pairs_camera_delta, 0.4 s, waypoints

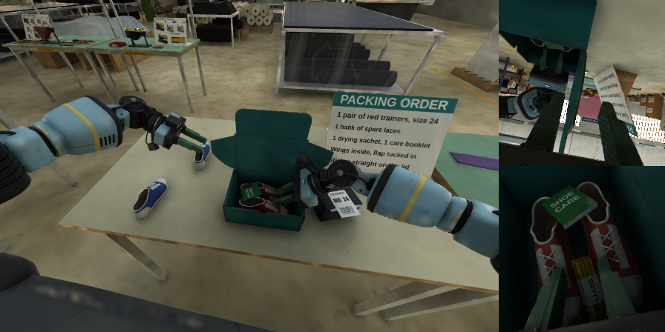R 94 99 586, -73 38 57, 19 -69 69, 32. L -155 -69 577, 88 42 24, 14 -69 71, 36. Base. Camera 544, 0 -71 -71

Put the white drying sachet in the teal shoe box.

R: position x=+7 y=-23 z=-35 rotation rx=-0.1 ry=+0.7 rz=+0.7 | L: position x=+0 y=+0 z=+0 | base forward=+0 left=+0 turn_left=+0.0
